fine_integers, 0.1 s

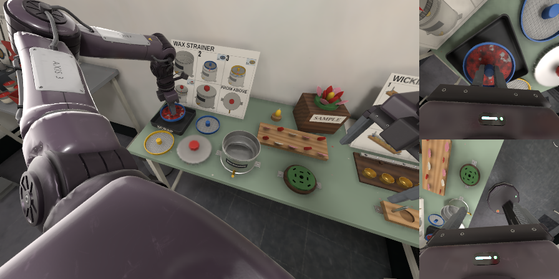R 414 -82 317, -1 0 -100, -64 -77 1, 110. L 438 553 66, 0 0 -100, -33 -95 0, 21. Camera 113 51 581, 47 39 -79, 64 -77 0
41395,-8157,31716,29509,-10680,-99,11000,43825,55305,6564,30970,-5184,-22,2086

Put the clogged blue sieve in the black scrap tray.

41373,-8161,31727,29513,-10681,-101,11000,43831,55236,5973,30979,-5181,7,1278
